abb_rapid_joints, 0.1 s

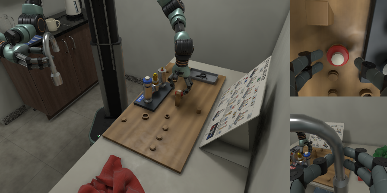R joints 30 3 74 81 -85 14, 605 -31 368, 14 97 -17, 99 -15 0, 13, tips 0 -15 144, 12 15 145, -12 14 145. L joints -7 39 86 39 -80 59, 379 470 66, 0 0 -100, -48 -88 0, 51, tips 0 35 145, 12 -33 146, -12 -34 146. Torso joints 930. Base. Camera 1230 348 717, -77 -5 -64, -4 100 -3
T_ROB_R: MoveAbsJ [29.7,3.0,73.7,81.2,-85.1,14.3], vmax, fine, tool0;
T_ROB_R: g_MoveTo 12.5;
T_ROB_R: Set_thumb [0.0,-15.1,143.6];
T_ROB_R: Set_index [11.5,14.6,145.4];
T_ROB_R: Set_middle [-11.5,14.5,145.4];
T_ROB_L: MoveAbsJ [-6.8,38.7,86.4,39.1,-80.2,59.2], vmax, fine, tool0;
T_ROB_L: g_MoveTo 51.4;
T_ROB_L: Set_thumb [0.0,34.9,145.4];
T_ROB_L: Set_index [11.5,-33.4,146.3];
T_ROB_L: Set_middle [-11.5,-33.7,146.5];
Set_torso [929.7];
Set_base [0.0,0.0,0.0];

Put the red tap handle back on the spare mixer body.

T_ROB_R: MoveAbsJ [29.6,3.0,73.8,81.2,-85.1,14.5], vmax, fine, tool0;
T_ROB_R: g_MoveTo 0.0;
T_ROB_R: Set_thumb [0.0,16.3,125.4];
T_ROB_R: Set_index [11.5,-13.9,130.9];
T_ROB_R: Set_middle [-11.5,-14.5,130.3];
T_ROB_L: MoveAbsJ [-6.1,37.0,83.9,37.6,-78.8,57.7], vmax, fine, tool0;
T_ROB_L: g_MoveTo 51.6;
T_ROB_L: Set_thumb [0.0,34.9,144.9];
Set_base [0.1,0.0,0.0];
